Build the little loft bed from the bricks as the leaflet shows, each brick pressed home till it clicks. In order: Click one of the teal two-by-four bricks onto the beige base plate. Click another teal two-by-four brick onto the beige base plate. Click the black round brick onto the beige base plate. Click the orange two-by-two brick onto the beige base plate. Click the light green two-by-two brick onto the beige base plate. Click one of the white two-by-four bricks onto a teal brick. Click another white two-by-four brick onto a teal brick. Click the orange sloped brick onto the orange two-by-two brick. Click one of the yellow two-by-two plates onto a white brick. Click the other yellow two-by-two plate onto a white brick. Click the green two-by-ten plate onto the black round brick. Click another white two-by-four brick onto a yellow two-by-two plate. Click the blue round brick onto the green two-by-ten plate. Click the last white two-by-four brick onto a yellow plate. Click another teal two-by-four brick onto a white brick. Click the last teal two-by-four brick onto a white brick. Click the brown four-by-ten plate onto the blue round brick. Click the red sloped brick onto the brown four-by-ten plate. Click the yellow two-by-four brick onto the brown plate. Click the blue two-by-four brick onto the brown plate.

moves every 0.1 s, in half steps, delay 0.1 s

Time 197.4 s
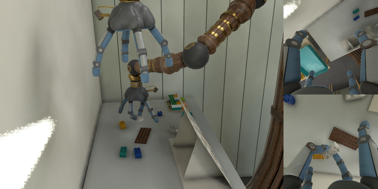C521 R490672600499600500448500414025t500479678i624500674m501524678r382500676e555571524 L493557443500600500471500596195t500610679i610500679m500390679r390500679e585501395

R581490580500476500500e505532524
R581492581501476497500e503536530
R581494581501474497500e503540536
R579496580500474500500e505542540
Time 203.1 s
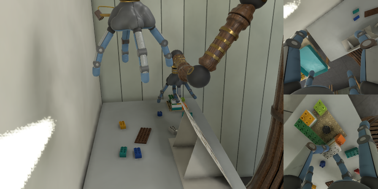C521 R549675661500600501514501401025t500479678i624500674m500524677r385500677e564604558 L493556443500600500471500596195t500610679i610500679m500390679r390500679e585501396

R500530500
hold
hold
hold
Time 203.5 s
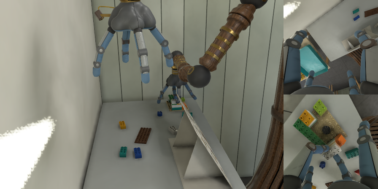C521 R549677661499600501513501401025t500480677i624500674m500524676r385500677e564604558 L494557443500600500471500596195t500610679i610500679m500390679r390500679e585502396

R502514499t500509495i503500499m500485493
R502504499t500499500i501500500m500499500
R501502502m500501500
R501500502t500499500i499500501m500501500
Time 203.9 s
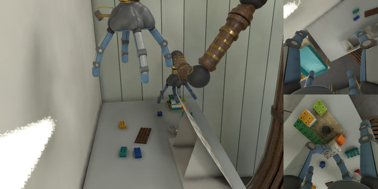C521 R549676661500600501514501401028t500478677i626500673m501525677r385500677e564604558 L493557443500600500471500596195t500610679i610500679m500390679r390500679e585502396

R502494499t500498500m500501500
R502484499t500497500i501500499m500502500r498500499
R502472499t500491500i511500493m500506500r485500492
R502466499t500492501i516500489m500506501r480500489e495496498
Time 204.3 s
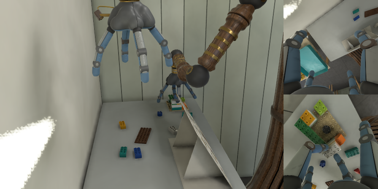C521 R549674661500600500514500401033t500475677i625500674m501528677r383500676e563604558 L493556444500600500471500596195t500610679i610500679m500390679r390500679e585501396

R499472498t500494501i516500488r480500488e497496499
R498480496m499501501r485500490e497494497
R494486496i507500494r489500492e496494495
R487488491
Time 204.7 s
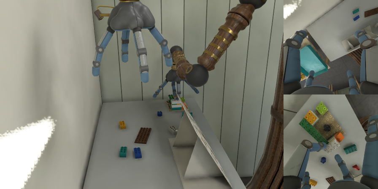C521 R548669660500600500514500401045t500468678i642500661m500533678r359500662e563602557 L493556444500600500471500596195t500610679i610500679m500390679r390500679e585501396

R467492476i503500497r497500497
R445496461r497500497
R429508451500498500500e495480465
R423520447500496500500i501500499e499484465
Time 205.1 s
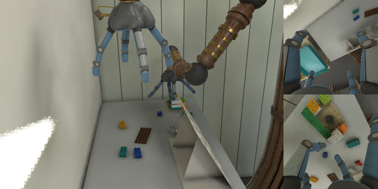C521 R539668654500600500514500401045t500468678i645500658m500532678r357500661e561599553 L493556444500600500471500596195t500610679i610500679m500390679r390500679e585501396

R426532450500496500500r496500496e500488471
R434538458500496500500e501492482
R455534474499496503500r496500496
R478526490499496503500
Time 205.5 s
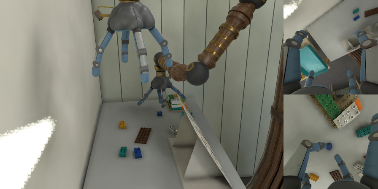C521 R523675644501600500517500401045t500468678i646500658m500532678r357500660e561597548 L493557443500600500471500596195t500610679i610500679m500390679r390500679e585501396

R493518499
R497510499
R502506499
R503504501
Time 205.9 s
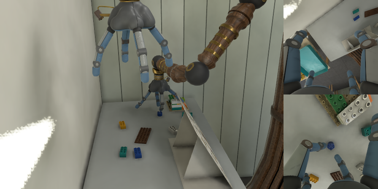C521 R521679643500600500518500402045t500468678i646500658m500532678r357500660e561597548 L493556444500600500471500596195t500610679i610500679m500390679r390500679e585501396

R503502501
hold
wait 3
R502504499
R502510499
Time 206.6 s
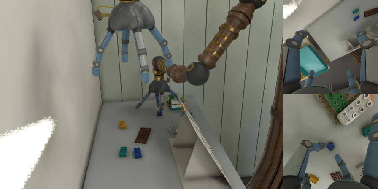C521 R521679643500600500518500402045t500468678i646500658m500532678r357500660e561597548 L493557444500600500471500596195t500610679i610500679m500390679r390500679e585501396

R504518498
R504524500
R503524501
R501522502
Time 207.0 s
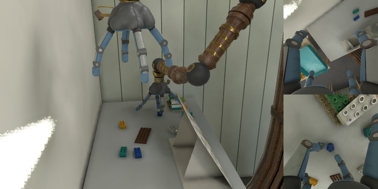C521 R522683643500600500518500402045t500468678i646500658m500532678r357500660e562598548 L493557444500600500471500596195t500610679i610500679m500390679r390500679e585501396

R500518500
R502510499
R502504499
hold
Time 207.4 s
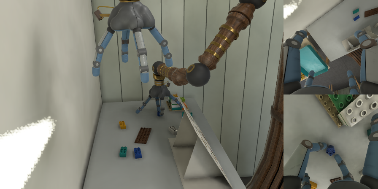C521 R521687643500600500518500402045t500468678i646500658m500532678r357500660e562599549 L493557444500600500471500596195t500610679i610500679m500390679r390500679e585501396

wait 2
Rt500504501m500496501r497500497
R502500499
Rt500505500m500495500
Rt500506500m500494500
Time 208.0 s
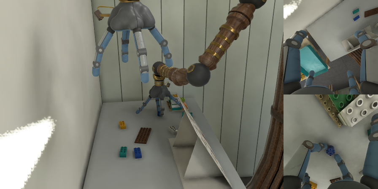C521 R521688643500600500518500402040t500471679i646500658m500530679r358500661e563599549 L493557444500600500471500596195t500610679i610500679m500390679r390500679e585501396

Rt500506500m500494500
Rt500505500m500494500
Rt500501499m500497499
Rt500508496i498500502m500488494r498500498
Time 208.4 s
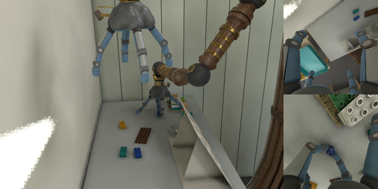C521 R521688643500600500518500402029t500476680i646500658m500525680r358500661e563599549 L493557444500600500471500596195t500610679i610500679m500390679r390500679e585501396

R501492502t500516491i493500506m500477487r501500501
R501484502t500522487i492500506m500470481r505500504e502500499
R502470499i492500506r507500505
R504460500t500520488i492500506r508500506
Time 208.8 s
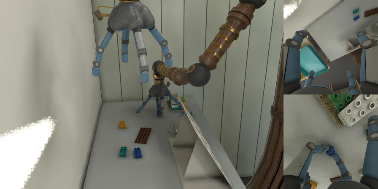C521 R521686643500600500518500402025t500478678i638500663m500523679r362500665e563599549 L493557444500600500471500596195t500610679i610500679m500390679r390500679e585501396

R509456500i492500505r508500506
R517454503i492500505r508500505
R536444507500498500500i492500505r504500502
R557436518500496500500i492500505r501500501e505504497
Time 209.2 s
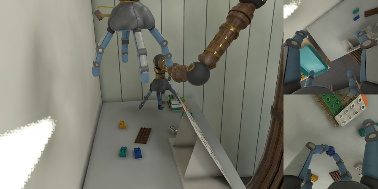C521 R524675643499600500518500402025t500478678i629500670m500523679r373500672e562597547 L493557443500600500471500596195t500610679i610500679m500390679r390500679e585501396

R561440536499494498500i491500505r504500502e502512519
R556454556499492498500i491500504
R551474573499494498500t500520489i493500503r502500501e470500555
R547492584i496500502r503500501e455488565
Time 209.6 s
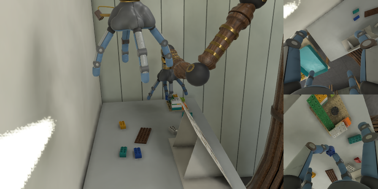C521 R536664652499600500523501403025t500478678i618500675m500523679r377500674e562599550 L493556443500600500471500596195t500610679i610500679m500390679r390500679e585501396

R541506589500504500500e462492575
R534514588500512500500r504500502e477500579
R523510580500518500500m501470481r505500502e480498571
R510506566503520501500e480492558
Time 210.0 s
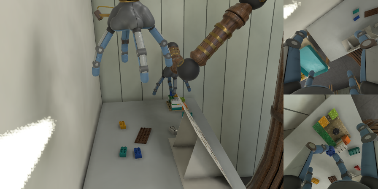C521 R544665671500600499518499402025t500478678i616500677m500523679r380500675e554598567 L493557444500600500471500596195t500610679i610500679m500390679r390500679e585501396

R501504541503516501500e486492533
R500506520503508501500
R499506507
R501508502502502499500
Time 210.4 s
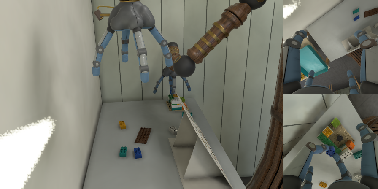C521 R544667680500600500508500400025t500478678i616500677m500523679r384500677e551596577 L493557444500600500471500596195t500610679i610500679m500390679r390500679e585501396

R502514499
R502522499
R502520499
R502512499
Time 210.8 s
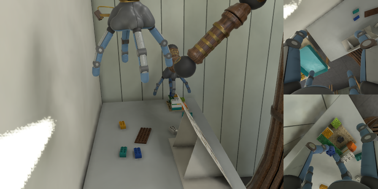C521 R544671680500600500508500400025t500478678i616500677m500523679r384500677e551597577 L493557444500600500471500596195t500610679i610500679m500390679r390500679e585501396

R502506499
R502502499
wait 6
R502500499
R502502499
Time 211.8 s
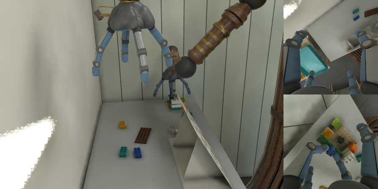C521 R544673680500600500508500400025t500478678i616500677m500523679r384500677e552597577 L493557444500600500471500596195t500610679i610500679m500390679r390500679e585501396

R502504499500502500500m499470481r501500500
R502504499
R502504499
R503504501
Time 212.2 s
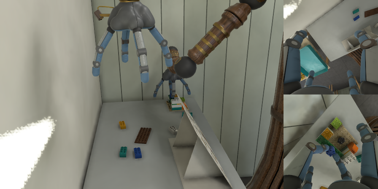C521 R544674680500600500507500400025t500478678i616500677m499523679r385500677e552598577 L493557444500600500471500596195t500610679i610500679m500390679r390500679e585501396

R503504501
R502502499
hold
hold
